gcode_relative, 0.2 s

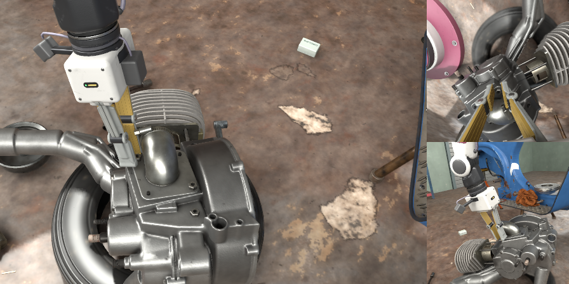R 421 -222 320, -24 -20 -95, 96 -20 -20, 18. Camera 24 -275 871, 60 -11 -79, -4 -99 10

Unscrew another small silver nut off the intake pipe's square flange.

G91 G1 X3.0 Y-1.1 Z-0.7 A-2.8 B-0.4 C-13.9 S18.1
